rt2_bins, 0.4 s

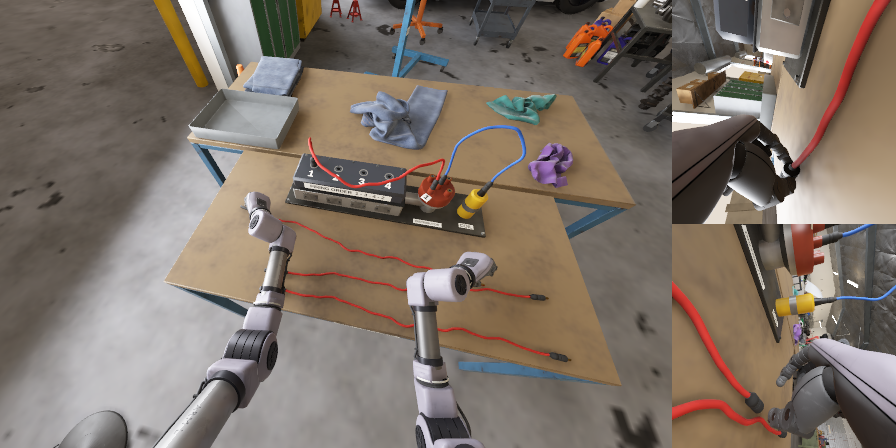R 436 -422 50, -19 -68 -71, 89 -42 16, 16, tips 15 25 124, 22 68 125, 5 43 74, -11 40 66, -27 38 59. L 694 303 19, 23 67 -71, -97 17 -16, 2, tips 15 -35 123, 22 -59 125, 5 -45 62, -12 -43 56, -28 -41 51. Base. Head 0 59. Camera 228 0 697, 51 0 -86, 0 -100 0

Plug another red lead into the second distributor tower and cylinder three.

0 128 128 106 128 128 133 214 128 128 128 128 128 128 128 128 128 128 128 128 128 128 128 128 128 128 128 128 128 255 128 128 128 128 128 128 128 128 128 128 128 128 128 128 128 128 128 128 128 128
